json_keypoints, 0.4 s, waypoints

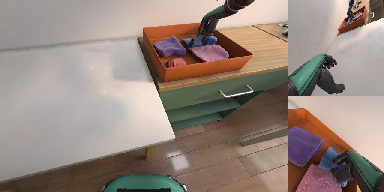R 757 -284 855, -5 -1 -100, 97 23 -5, 3, tips 20 40 123, 26 59 126, 3 58 125, -12 52 122, -28 54 110. L 415 470 931, 12 -9 -99, -82 55 -15, 66, tips 15 -6 124, 21 -88 125, 4 -88 125, -12 -88 121, -27 -88 110. Base. Head 0 32. Camera 245 0 1087, 59 0 -80, 0 -100 0
{"right": {"points": [762.6, -283.1, 974.7, 745.5, -287.1, 855.5, 768.3, -281.7, 854.3], "thumb": [19.6, 39.8, 122.6], "index": [26.1, 58.8, 126.3], "middle": [3.2, 57.8, 125.4], "ring": [-12.3, 52.2, 122.0], "little": [-27.9, 53.6, 109.6]}, "left": {"points": [400.1, 480.7, 1050.0, 379.4, 493.9, 924.9, 450.0, 446.4, 937.8], "thumb": [15.3, -6.4, 124.0], "index": [20.7, -87.5, 125.5], "middle": [4.0, -87.5, 125.4], "ring": [-12.3, -88.1, 121.1], "little": [-26.9, -87.6, 109.7]}, "base": [0.0, 0.0, 0.000], "head": [-0.001, 0.559]}

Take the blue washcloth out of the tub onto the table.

{"right": {"points": [763.4, -282.8, 987.4, 755.4, -285.0, 867.3, 774.8, -280.5, 867.6], "thumb": [19.6, 69.9, 107.7], "index": [20.0, 36.7, 117.3], "middle": [4.6, 47.2, 121.3], "ring": [-12.4, 49.5, 121.7], "little": [-27.9, 51.3, 109.6]}, "left": {"points": [400.1, 480.8, 1049.9, 379.6, 493.9, 924.8, 449.9, 446.5, 937.7], "thumb": [15.3, -6.8, 124.0], "index": [20.6, -87.6, 125.1], "middle": [3.6, -87.4, 125.2], "little": [-27.8, -88.9, 109.9]}, "base": [-0.1, 0.0, 0.000]}
